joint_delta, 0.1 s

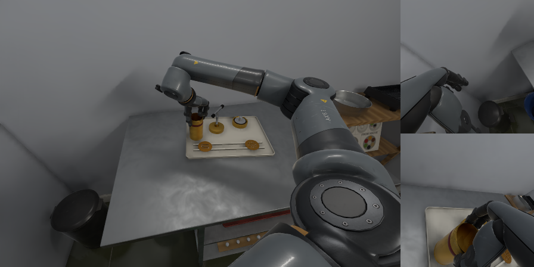R joints 67 69 -58 92 -126 105 -78, 588 -311 924, -1 0 -100, 31 -95 0, 52, tips 16 13 124, 27 82 125, 6 81 124, -13 40 60. L joints 63 67 -28 118 69 -99 54, 570 206 1127, 0 0 -100, -100 0 0, 96, tips 17 13 122, 29 -106 123, 6 -107 125, -18 -107 121. Torso joints 571. Base. Head -32 42. Camera 121 -44 1332, 63 -39 -67, -53 -85 0

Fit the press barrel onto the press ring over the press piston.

R502502501499501502497485t502526495i499484498m500488497r500500499 B500500500 E500500
